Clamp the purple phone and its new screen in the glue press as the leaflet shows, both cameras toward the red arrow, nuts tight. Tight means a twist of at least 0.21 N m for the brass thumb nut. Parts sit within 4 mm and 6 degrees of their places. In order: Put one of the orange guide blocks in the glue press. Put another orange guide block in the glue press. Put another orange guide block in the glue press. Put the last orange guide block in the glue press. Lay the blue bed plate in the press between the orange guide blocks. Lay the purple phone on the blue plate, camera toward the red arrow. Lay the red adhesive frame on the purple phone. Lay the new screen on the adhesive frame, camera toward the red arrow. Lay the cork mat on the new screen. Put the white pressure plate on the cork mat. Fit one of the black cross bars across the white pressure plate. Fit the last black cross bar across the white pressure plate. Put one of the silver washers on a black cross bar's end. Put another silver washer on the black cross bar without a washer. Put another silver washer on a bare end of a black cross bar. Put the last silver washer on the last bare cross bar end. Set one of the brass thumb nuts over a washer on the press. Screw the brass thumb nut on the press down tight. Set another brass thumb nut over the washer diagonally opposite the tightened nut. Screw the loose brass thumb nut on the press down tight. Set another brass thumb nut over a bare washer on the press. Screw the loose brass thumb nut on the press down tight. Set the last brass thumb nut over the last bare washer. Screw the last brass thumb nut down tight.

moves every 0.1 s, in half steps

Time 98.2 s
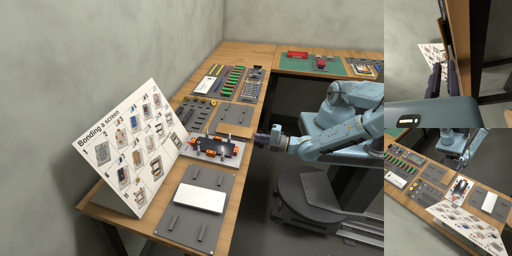C537 R560655431409505540505600498013e652587387

R491508504
R484514508
R480510507
R480504507
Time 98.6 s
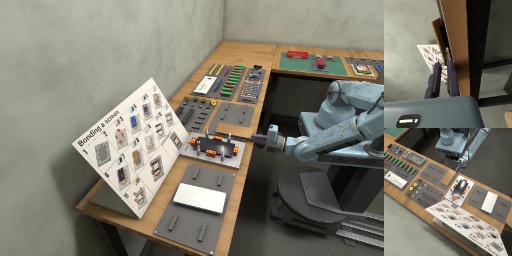C537 R557657433409505540505600498013e649589387

R477504511
R479504509
R484504506
R486504505500500498487
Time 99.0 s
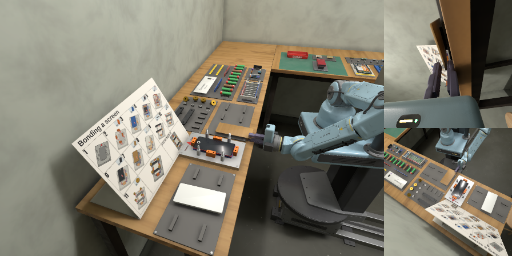C537 R555657434408505540505600498013e646590388

R486500505
R486496505
R486492505
R486488505
